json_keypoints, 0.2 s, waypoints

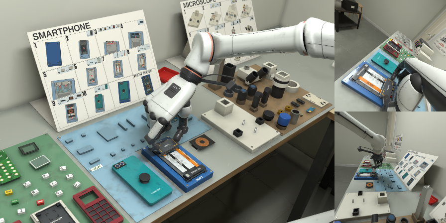R 459 387 44, 0 -1 -100, -34 94 -1, 36, tips 22 28 163, 22 105 165, 9 64 89, -14 60 80, -31 59 72. Base. Camera -299 764 740, 74 -36 -57, -36 -93 11
{"arm": {"points": [459.7, 387.8, 163.8, 468.9, 360.9, 44.0, 449.9, 413.0, 43.6], "thumb": [22.2, 27.9, 163.4], "index": [21.5, 105.2, 164.6], "middle": [9.1, 64.3, 88.9], "ring": [-14.0, 60.2, 79.7], "little": [-31.1, 59.4, 72.1]}, "base": [0.0, 0.0, 0.000]}

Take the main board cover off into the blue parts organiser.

{"arm": {"points": [460.3, 387.7, 167.8, 466.3, 368.6, 47.9, 452.5, 405.5, 47.8], "thumb": [23.7, 50.9, 156.6], "index": [24.8, 83.4, 157.7], "middle": [9.1, 64.4, 88.9], "ring": [-14.1, 60.5, 79.2], "little": [-30.6, 59.4, 72.2]}}
